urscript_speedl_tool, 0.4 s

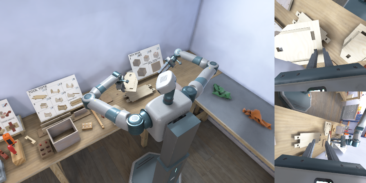R 258 1188 1429, -65 64 -41, -54 -77 -34, 44. L -96 1309 1311, 20 93 30, -15 33 -93, 23. Base. Camera 2342, 2 71 70, 100 -3 0

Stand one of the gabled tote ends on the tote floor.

speedl(in_tool([0.000, 0.000, 0.000, 0.00, 0.00, 0.00]), a=5) # right
rq_move(167) # right
speedl(in_tool([0.182, -0.102, 0.101, 0.33, 0.34, 0.93]), a=5) # left
rq_move(255) # left
set_base([0.000, 0.000, 0.000])
